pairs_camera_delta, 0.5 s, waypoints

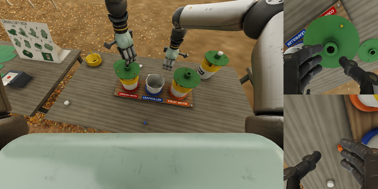R 196 -214 696, 0 50 87, -41 79 -45, 37, tips 0 -28 145, 23 26 146, 0 27 147, -23 26 146. L -85 -197 527, 2 52 86, -67 -63 39, 31, tips 0 25 145, 23 -23 147, 0 -24 147, -23 -23 147. Base. Head 0 60. Camera 627, 0 -50 -87

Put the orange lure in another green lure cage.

R: position x=+0 y=+0 z=+0 grip=-1 thumb thumb_x=+0 thumb_y=+0 thumb_z=+0 index index_x=+0 index_y=+0 index_z=+0 middle middle_x=+0 middle_y=+0 middle_z=+0 ring ring_x=+0 ring_y=+0 ring_z=+0 | L: position x=+6 y=-5 z=-4 rotation rx=+1.0 ry=-0.6 rz=+0.4 grip=+22 thumb thumb_x=+0 thumb_y=+11 thumb_z=+0 index index_x=+0 index_y=-11 index_z=+0 middle middle_x=+0 middle_y=-11 middle_z=+0 ring ring_x=+0 ring_y=-12 ring_z=+0 | base forward=+0 left=+0 turn_left=+0.0
